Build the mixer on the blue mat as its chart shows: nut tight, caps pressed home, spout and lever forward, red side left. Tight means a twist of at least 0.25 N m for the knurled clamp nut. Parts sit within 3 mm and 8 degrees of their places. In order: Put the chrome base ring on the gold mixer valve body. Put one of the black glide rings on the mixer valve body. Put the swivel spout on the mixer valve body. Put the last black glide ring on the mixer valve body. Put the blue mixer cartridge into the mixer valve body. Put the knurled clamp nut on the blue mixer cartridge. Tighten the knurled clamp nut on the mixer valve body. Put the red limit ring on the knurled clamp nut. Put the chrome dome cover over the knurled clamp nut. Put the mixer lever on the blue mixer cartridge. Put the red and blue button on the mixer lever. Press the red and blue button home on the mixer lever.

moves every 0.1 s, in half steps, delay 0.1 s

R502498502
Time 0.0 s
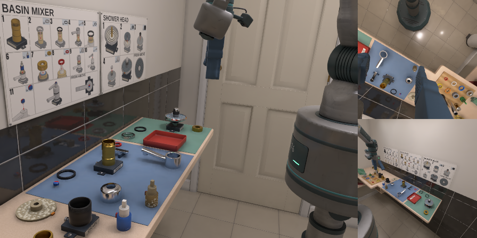C517 R524532433501600501496501400090e604426465

B504502500
B514507500
B527514500
B538520500
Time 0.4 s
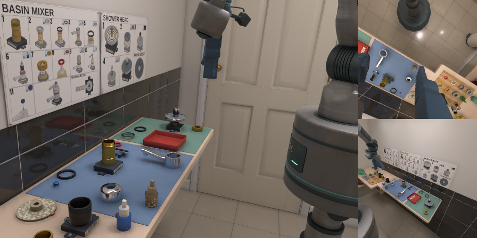C517 R519531431501600500496500400090e598426463

B547525500
B551528500
B552528500
B548525501
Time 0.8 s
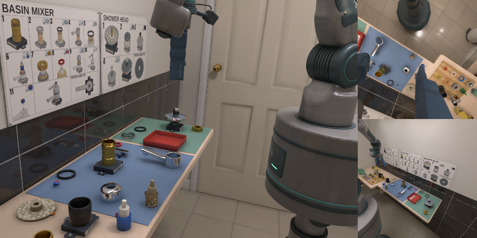C517 R500532422501600501496501400090e582426455

B541521501
B530516500
B517509500
hold
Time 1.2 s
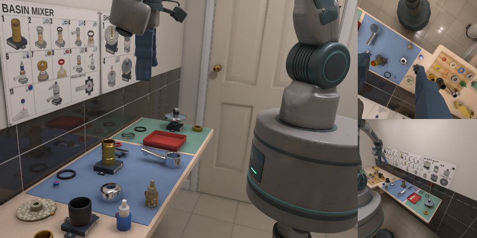C517 R484532414501600501496501400090e565426447

hold
hold
hold
hold
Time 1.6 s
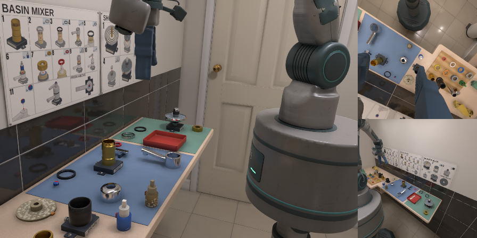C517 R484532414501600501496501400090e564426446

hold
hold
R502498502
R502506502e496510498
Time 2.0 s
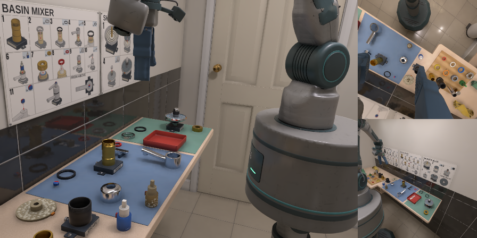C517 R484532414501600501496501400090e563426446

R502520502e496524498
R502534502e496538498
R502546502e494544498
R502548502e494546498
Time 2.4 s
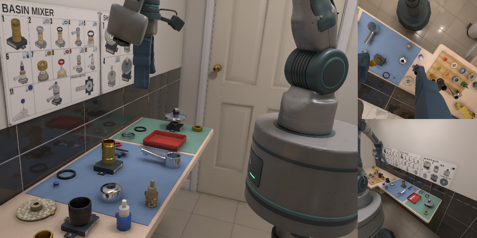C517 R484539414501600501496501400090e563432445

R502546502e496546498
R502542502e496546500
R502538502e498544500
R502538502e498544500
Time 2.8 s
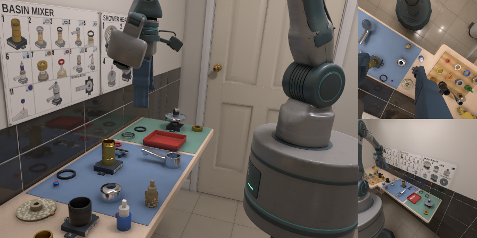C517 R484549414501600501496501400090e562442445

R502540502e496544500
R502540502e496544500
R502534502e500542500
R504520502e502536502
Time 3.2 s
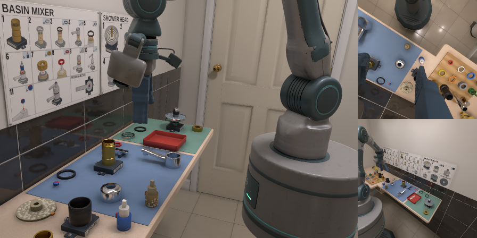C517 R484557414501600501496501400090e562449445

hold
R502498502
hold
hold
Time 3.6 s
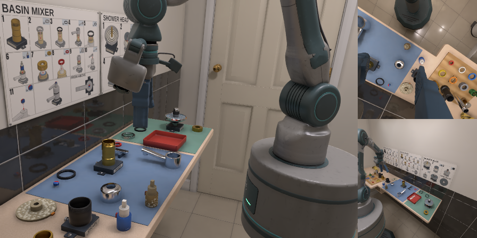C517 R484559414501600501496501400090e563453446

hold
R499492524
R494488550
R485494583498498500500
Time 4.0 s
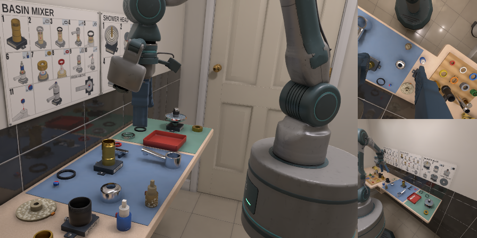C517 R483558418501600501496501400090e564453448

R479508601496498500500
R477518613
R479522615498498500494
R478524615
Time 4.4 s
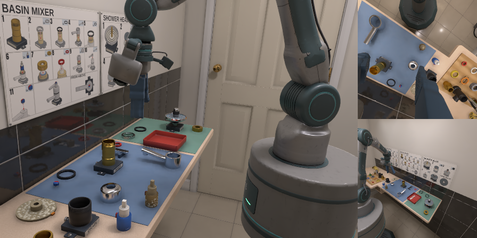C517 R478561441501600497498497400090e561453455

R477526617500498502490
R477528617500498502500
R479530615500498502496
R476532613500498502500
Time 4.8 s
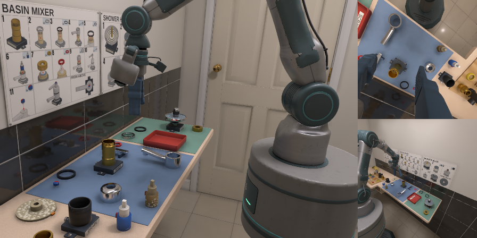C517 R473568465501600495499495400076e555455463

R476534612498498500496
R478534612
R478536612500498502500
R478536612500498502500
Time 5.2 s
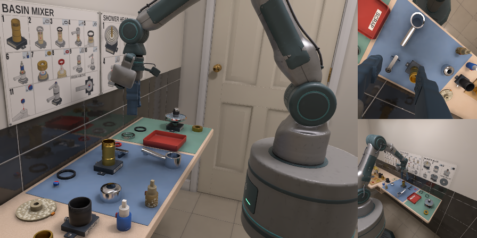C517 R469574486501600493500493400072e549459471

R477536610500498502496
R477538610500498500500
R479540608500498500500
R478544608500498502500
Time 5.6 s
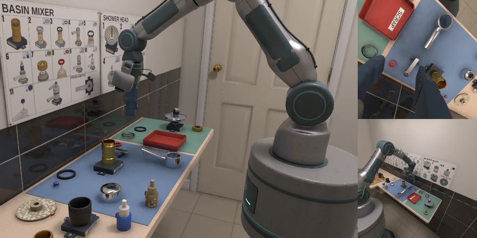C517 R463584513501600491502491400068e538470487

R478544606500498502500
R478546604
R478550602500498502500
R480554592498498502500
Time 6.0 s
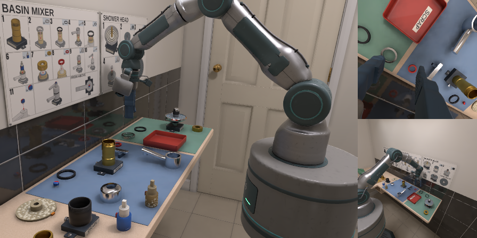C517 R459593533501599490503490401068e532480497

R483554578
R490548552
R496536528
R498518510
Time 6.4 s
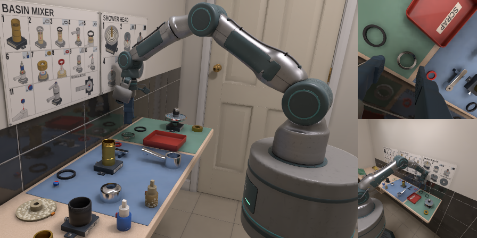C517 R456604548501599488504488401068e527494508

hold
hold
R502498496
R502500496
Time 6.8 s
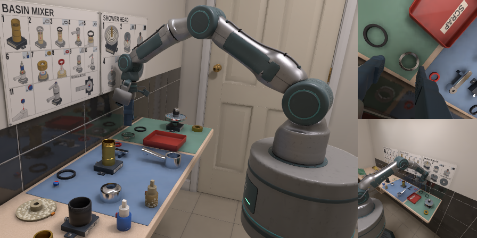C517 R456606549500599489504489401068e526496509

R502514492
R504528488
R504542484
R504546482
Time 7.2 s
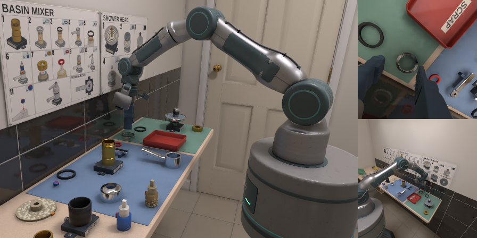C517 R456612547500599489504489401068e525498509

R504538486
R502526494
R502514498
R502508498
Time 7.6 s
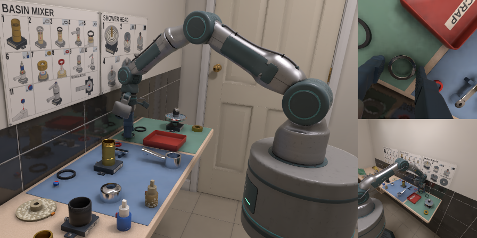C517 R456619545501599489504489401068e523501510

R502506498
R502506498
R502506500
R502506500500500500496
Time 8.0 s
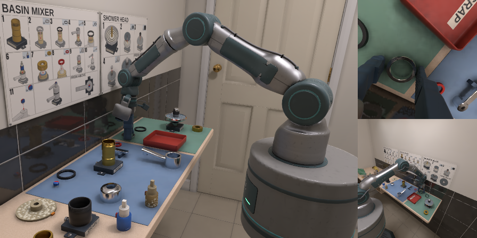C517 R456621545500599489504489401068e523502510

R502506502
R502506502498498500490
R502506502498498500495
R502508500498500500495
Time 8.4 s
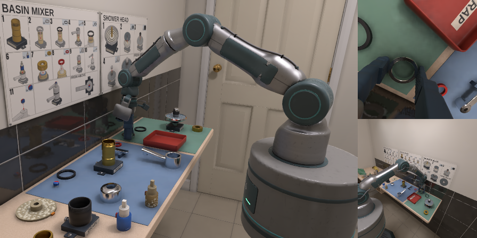C517 R456621547500599490505490401059e523503510

hold
R502506498496500500500
R502506498496500500494
R502506496
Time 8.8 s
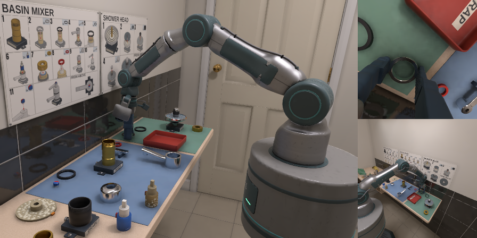C517 R456621547501600491504491401058e522503510

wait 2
R502496496
R502482494
R502462484
R502444472
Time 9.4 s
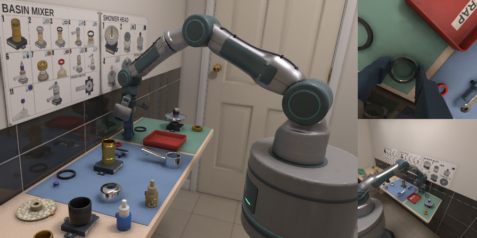C517 R456619547501599489504489401058e523501510

R501436442
R497434418
R495436398
R497442390
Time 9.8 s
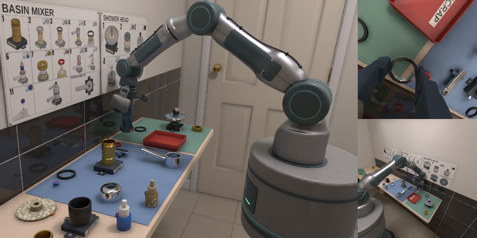C517 R456608536500599489504489401058e525492503

R497450386
R495454386
R495460384
R495464382
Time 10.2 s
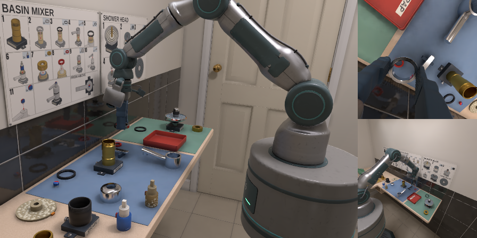C517 R454596510500599490504490401058e529478486

R496468380
R495472380
R497482384
R495492396
